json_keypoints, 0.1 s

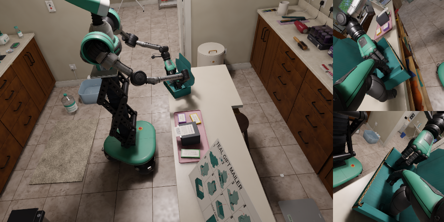R 483 -88 897, 1 1 -100, -35 93 0, 62, tips 15 7 124, 24 85 125, 6 83 125, -10 41 64, -22 40 58. L 425 45 929, 0 -1 -100, -36 93 -1, 48, tips 15 -16 125, 24 -78 125, 6 -80 126, -10 -40 66, -22 -39 59. Base. Camera 409 -1493 2007, -2 73 -68, 100 -5 -8
{"right": {"points": [481.4, -88.5, 1016.6, 497.1, -125.9, 896.5, 468.1, -49.4, 896.8], "thumb": [14.9, 7.4, 123.9], "index": [24.0, 85.4, 124.8], "middle": [6.5, 83.0, 124.6], "ring": [-10.1, 40.6, 64.4], "little": [-21.7, 39.6, 58.3]}, "left": {"points": [424.7, 45.1, 1048.5, 412.9, 76.4, 928.3, 437.5, 12.7, 928.7], "thumb": [15.2, -15.7, 124.6], "index": [23.8, -78.5, 125.3], "middle": [6.2, -79.6, 126.0], "ring": [-9.8, -39.8, 65.8], "little": [-21.6, -39.1, 59.1]}, "base": [0.0, 0.0, 0.000]}

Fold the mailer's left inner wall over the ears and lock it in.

{"right": {"points": [481.1, -90.5, 1004.4, 495.8, -127.6, 884.2, 467.0, -52.0, 884.6], "thumb": [14.8, 8.8, 124.2], "index": [23.9, 84.6, 125.0], "middle": [6.4, 85.2, 125.6], "ring": [-10.2, 40.6, 64.6], "little": [-21.4, 39.5, 58.4]}, "left": {"points": [426.1, 45.0, 1046.2, 415.2, 76.2, 926.4, 438.6, 15.6, 926.1], "thumb": [15.2, -18.7, 124.6], "index": [23.4, -77.9, 125.8], "middle": [6.3, -77.5, 126.0], "ring": [-9.9, -39.9, 65.9], "little": [-21.3, -39.1, 59.4]}, "base": [0.0, 0.1, 0.000]}
